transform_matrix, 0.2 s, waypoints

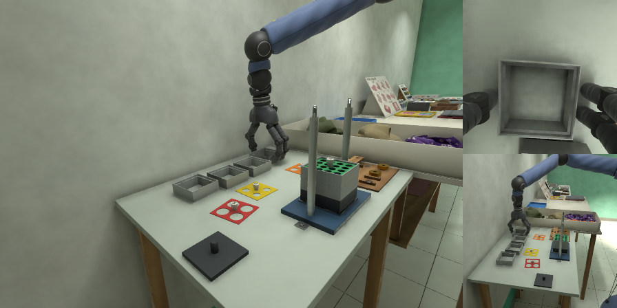R 827 -514 34, -5 -10 -99, -90 44 0, 93, tips 0 -59 177, 15 58 178, -15 55 178. Camera 657 305 286, 34 -90 -29, -94 -33 -6
matrix: -0.433 -0.900 -0.049 0.827 -0.894 0.436 -0.098 -0.514 0.110 0.002 -0.994 0.034; gripper: 0.093; thumb: 0.000 -0.059 0.177; index: 0.015 0.058 0.178; middle: -0.015 0.055 0.178

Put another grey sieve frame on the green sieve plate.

matrix: -0.434 -0.900 -0.047 0.827 -0.894 0.436 -0.097 -0.514 0.108 0.000 -0.994 0.031; gripper: 0.086; thumb: 0.000 -0.057 0.177; index: 0.015 0.053 0.178; middle: -0.015 0.050 0.178
